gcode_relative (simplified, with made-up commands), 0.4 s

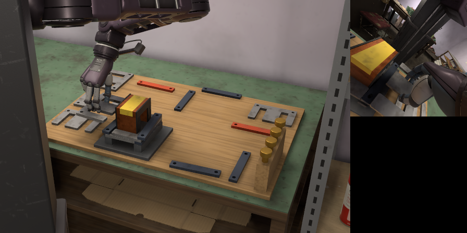R 348 -214 89, 0 0 -100, -80 59 0, 34, tips 12 16 104, 19 62 105, 4 62 105, -9 36 47, -18 35 43. Base. Camera -756 -202 700, 85 -15 -51, -17 -98 1

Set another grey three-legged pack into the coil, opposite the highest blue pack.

G91 G1 X-11.8 Y-4.6 Z-12.2 A0.0 B0.0 C3.0 S18.8
